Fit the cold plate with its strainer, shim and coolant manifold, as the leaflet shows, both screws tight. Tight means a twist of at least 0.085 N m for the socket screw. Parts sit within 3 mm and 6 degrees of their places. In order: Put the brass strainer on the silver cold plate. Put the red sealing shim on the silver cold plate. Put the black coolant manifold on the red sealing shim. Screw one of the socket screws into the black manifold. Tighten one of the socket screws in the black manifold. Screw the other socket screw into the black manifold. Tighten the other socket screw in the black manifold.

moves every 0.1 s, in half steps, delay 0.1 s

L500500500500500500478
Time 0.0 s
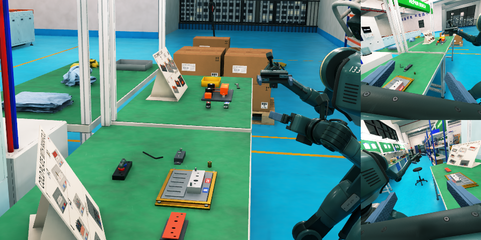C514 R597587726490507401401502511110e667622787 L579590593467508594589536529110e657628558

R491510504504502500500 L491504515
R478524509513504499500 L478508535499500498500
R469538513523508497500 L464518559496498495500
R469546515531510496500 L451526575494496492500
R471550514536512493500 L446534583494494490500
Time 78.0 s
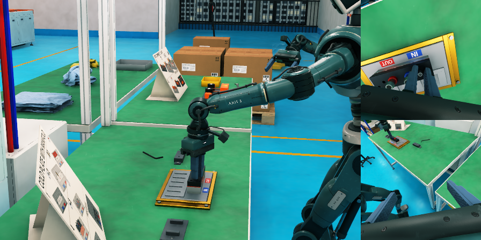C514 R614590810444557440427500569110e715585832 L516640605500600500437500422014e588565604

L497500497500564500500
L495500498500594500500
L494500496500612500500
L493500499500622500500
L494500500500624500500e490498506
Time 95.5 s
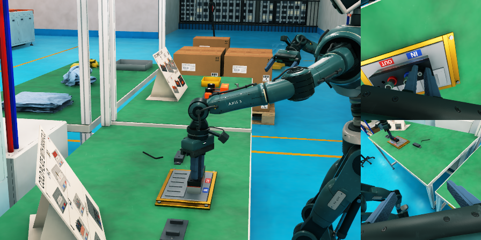C514 R614590810444557440427500569110e715585831 L516640605500600500437500423015e588565604

L497500499500562500500
L495500498500592500500
L495500498500612500500e492498506
L493500499500622500500
L494500500500624500500
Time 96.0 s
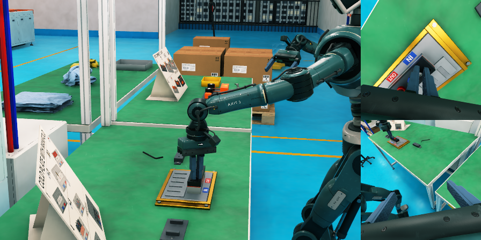C514 R614590809444557440427500569110e715585831 L514641605500600500401500484009e586566606

L494500502500624500500
L495500504500626500500
L496500506500626500500
L496500506500616500500
L500500504500574500500e496494502
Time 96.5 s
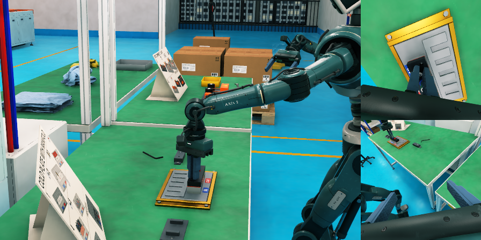C514 R614590809444557440427500569110e715585831 L513641606501600500442501581009e585567607

L501500502500530500500
hold
hold
L504500498502468499510
L503500497502434499506
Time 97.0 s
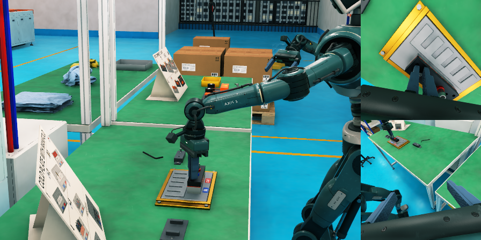C514 R614590810444557440427500569110e715585831 L513641606500600500461501592009e585566607

L504498494500404500500
L505500496499388498500
L507500495499380498500
L506500498500376500500
L506498500500376500500
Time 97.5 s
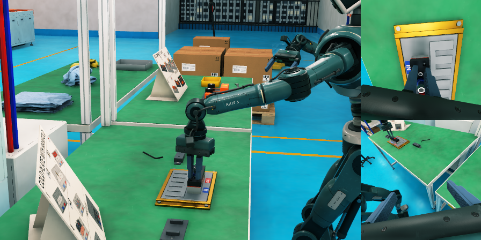C514 R614590810444557440427500569110e715585831 L514640605501600500403501523015e586566606

L507500501500376500500e506492493
L508500503500376500500
L506500504500382500500
L503500503500426500500
L500500500500472500500
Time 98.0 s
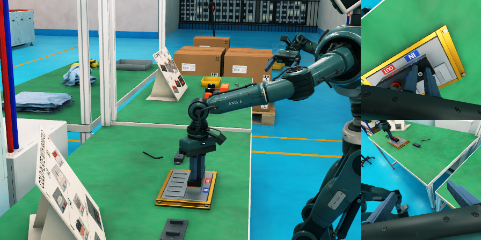C514 R614590810444557440427500569110e715585831 L516640605500600500433500426015e588565604

hold
hold
L500500500500530500485
L497500499500564500500
L495500498500594500500
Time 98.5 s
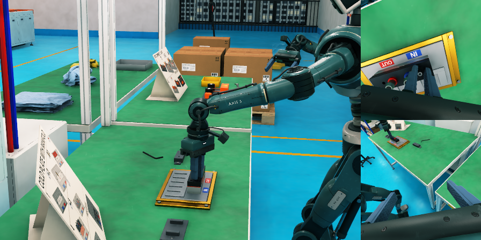C514 R614590810444557440427500569110e715585831 L515640605500600500426500432009e587565605

L493500499500612500500
L493500499500622500500
L494502500500624500500e494498507
L494502502500624500500
L494502502500624500500
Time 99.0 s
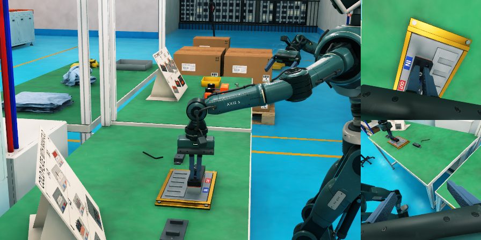C514 R614590810444557440427500569110e715584831 L514640605500600500404500528008e586566606

L495502504500624500500
L496500506500616500500
L499500503500574500500
L501500502500530500500
hold
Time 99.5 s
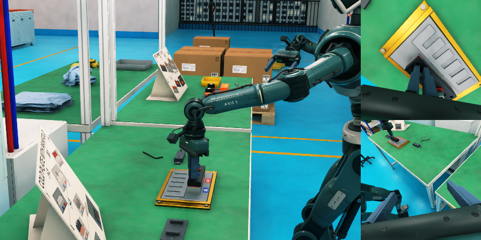C514 R614590810444557440427500569110e715584831 L513640606501600500461501592008e585567607

hold
L501500497500470500510
L503500497500436500507
L505500496500404500500e502492495
L505500496500386500500
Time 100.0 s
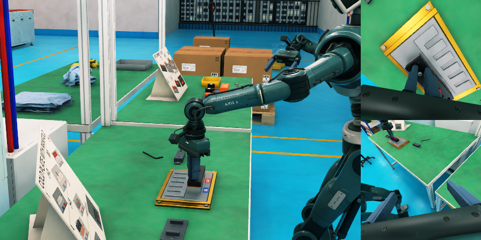C514 R614590810444557440427500569110e715585831 L513640606501600500436501577015e585566607

L505500496500378500500
L507500497500376500500
L508500499500376500500
L507500501500376500500
L505500502502376499500
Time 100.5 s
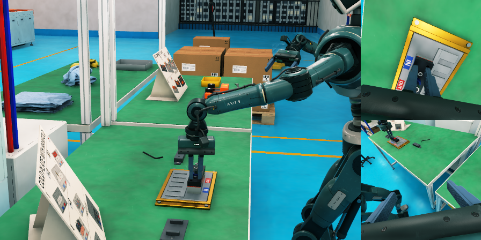C514 R614590810444557440427500569110e715585832 L515640605500600500402500479015e587566605

L506500504502384499500
L503500503500426500500e501492497
L501500502500470500500
hold
hold
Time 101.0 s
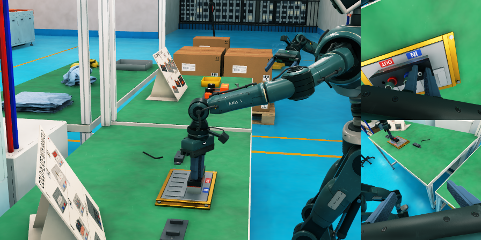C514 R614590810444557440427500569110e715585831 L516640605500600500437500422015e587565604

L499500498500530500485
L497500497500564500500
L495500498500594500500
L493500499500612500500
L493500499500622500500
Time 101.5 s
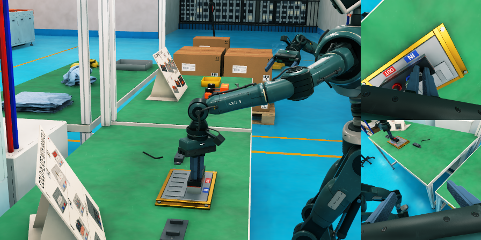C514 R614590810444557440427500569110e715585831 L515640605501600500407501462009e587566605

L492500501500624500500
L493500503499626503500
L495500504501624502500e493496503
L496500506501624502500
L496500506500616500500
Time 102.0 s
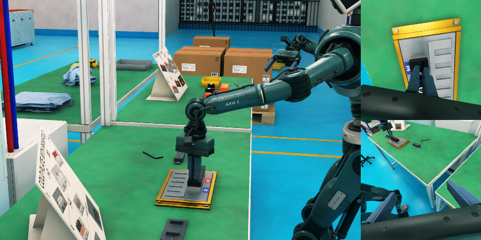C514 R614590809444557440427500569110e715585832 L513640605500600500425500567008e585566607

L500500504500574500500
L501500502500530500500
hold
hold
L502500499500468500510
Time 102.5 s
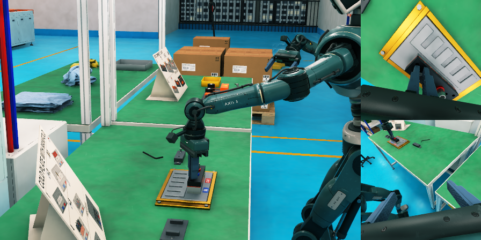C514 R614590810444557440427500569110e715585832 L512640606500600500462500592008e585566607

L503500497500436500507
L504500494499406498500
L506500493502388499500
L506500498502378499500
L506500498500376500500e502492495
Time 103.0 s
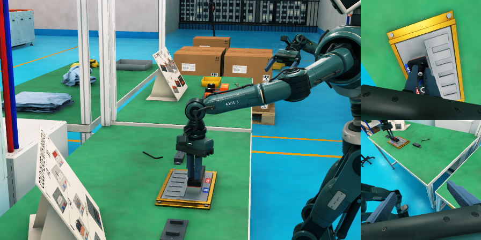C514 R614590810444557440427500569110e715585832 L514640605500600500410500544015e586566606

L506500500499376498500
L507498501500376500500
L508500503500376500500
L505500502500384500500
L503500503500426500500
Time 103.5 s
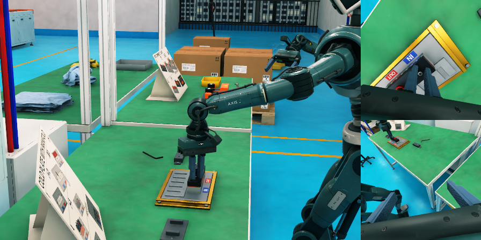C514 R614590809444557440427500569110e715585832 L515640605500600500421500439015e587565605

L501500502500470500500
L500500500
hold
L500500500500506500485
L499500498500532500500
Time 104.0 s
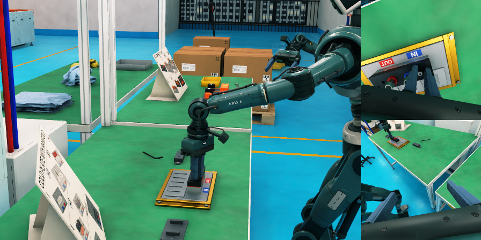C514 R614590810444557440427500569110e715585832 L516640605500600500437500423015e588565604

L497500497500562500500
L495500498500592500500
L495500498500612500500
L493500499500622500500e492498508
L493500499500624500500
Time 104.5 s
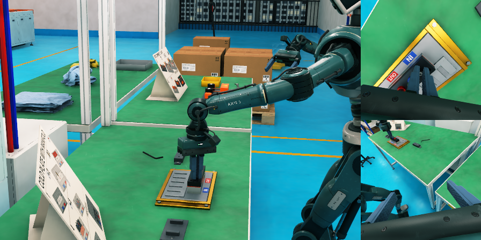C514 R614590809444557440427500569110e715585832 L515640605500600500401500484008e586566606

L494500500500624500500
L494500502500624500500
L495500504501624502500
L496500506501616502500
L497500503500576500500
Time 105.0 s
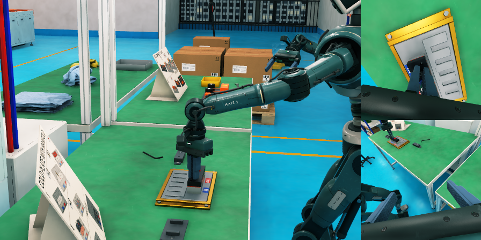C514 R614590810444557440427500569110e715585831 L513640606501600500441500581008e585567607

L500500500500530500500
L500500500
hold
L500500500500494500510
L501500497500470500507
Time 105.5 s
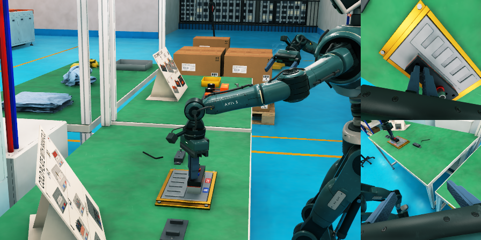C514 R614590810444557440427500569110e715585831 L513640606501600500461500592008e585567607

L503500497500440500500e503492497
L505500496500408500500
L505498496500388500500
L506500498499378498500
L506500498499376498500
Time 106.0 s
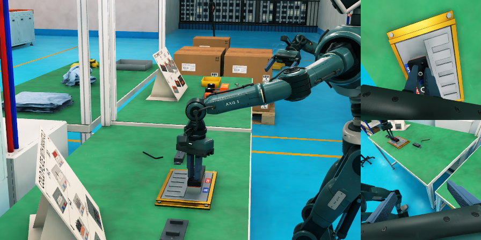C514 R614590810444557440427500569110e715585831 L514640605500600500410500544015e586566606

L506500500500376500500
L507500501500376500500
L508500503500376500500e506492493
L506500504500384500500
L503500503500426500500
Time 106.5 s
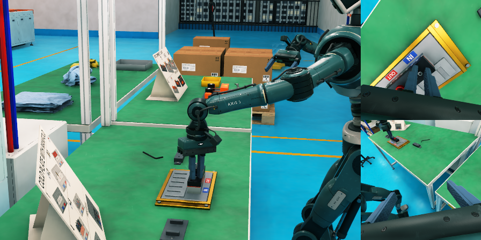C514 R614590810444557440427500569110e715585831 L515640605500600499421500439015e587565605

L501500502502470499500
hold
L500500500500500500500
hold
hold
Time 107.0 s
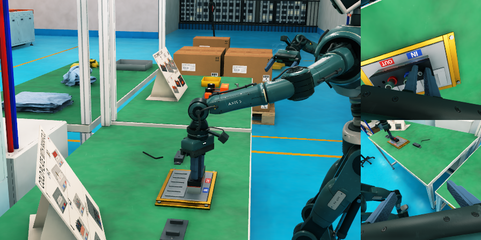C514 R614590810444557440427500569110e715585831 L516640606500600500437500423015e587565605

L499500498500530500485
L497500497500564500500
L495500498500594500500
L493500499500612500500
L493500499500622500500
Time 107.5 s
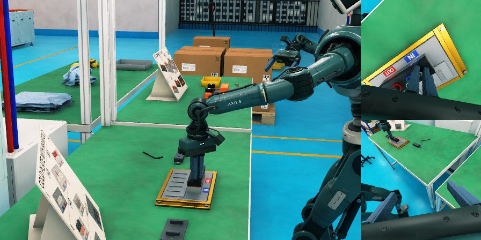C514 R614590810444557440427500569110e715585832 L515640605501600500407501462008e587566605

L494500500501624502500e495500504
L492500501501624502500
L493500503500624500500
L495500504500626500500
L496500506501618502500e498496501
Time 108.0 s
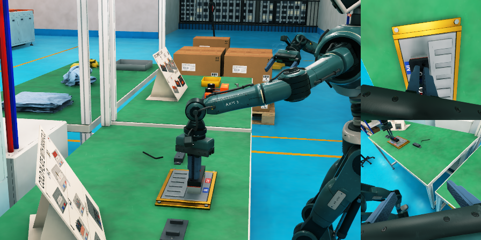C514 R614590810444557440427500569110e715584831 L513640605501600500425501567008e585567607

L499500503501574502500
L500500500500528500500
hold
hold
hold
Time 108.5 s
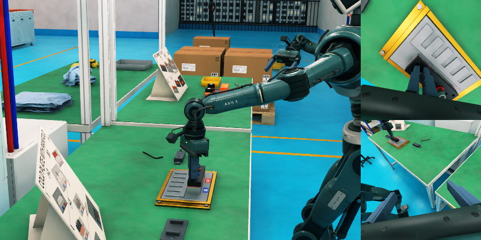C514 R614590810444557440427500569110e715585832 L513640606501600500461500592008e585566607

hold
L501500497500470500510
L503500497500436500507
L505500496500406500500
L505500496500388500500
L506500498500378500500
